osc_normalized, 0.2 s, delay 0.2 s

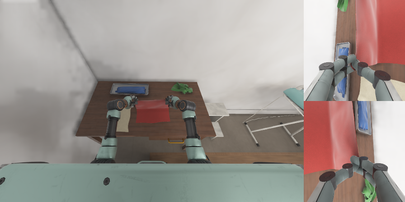R 589 -111 972, 65 33 -68, 72 0 69, 0, tips 0 1 143, 12 0 145, -12 7 146. L 588 145 972, 64 -36 -68, -72 0 -69, 0, tips 0 3 145, 12 -5 147, -12 -5 147. Base. Head 0 55. Camera 125 25 1630, 57 -1 -82, 0 -100 2

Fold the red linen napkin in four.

[0.035, 0.001, -0.033, 0.000, 0.000, 0.000, 1.00, 0.000, 0.000, 0.000, 0.000, 0.000, 0.000, 0.000, 0.000, 0.000, 0.031, 0.002, -0.034, 0.006, 0.001, 0.012, 0.99, 0.000, 0.000, 0.000, 0.000, 0.000, 0.000, 0.000, 0.000, 0.000, 0.000, 0.000, 0.000, 0.000, 0.000]
